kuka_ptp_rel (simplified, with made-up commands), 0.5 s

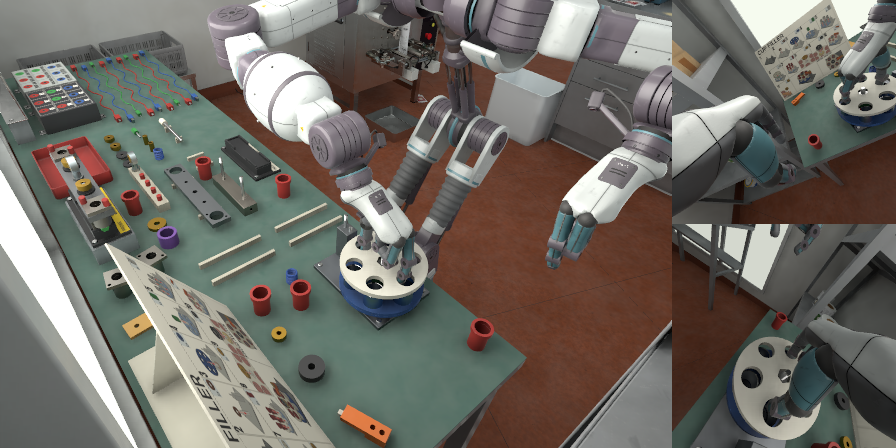R joints 106 2 -93 90 85 -50 -4, 564 358 88, -2 0 -100, -2 100 0, 51, tips 22 10 153, 21 106 155, 9 56 78. L joints 120 120 -88 129 82 -61 17, 416 598 226, 0 0 -100, -100 -9 0, 27, tips 21 -25 153, 22 -91 155, 9 -54 93. Torso joints 468. Base. Camera 1019 753 710, -48 -57 -67, -78 62 3

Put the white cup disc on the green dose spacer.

R: PTP_REL {A1 -0.22, A2 0.04, A3 -0.12, A4 0.05, A5 -0.25, A6 0.12, A7 0.05}
R: GRIP(35.2)
L: GRIP(26.9)
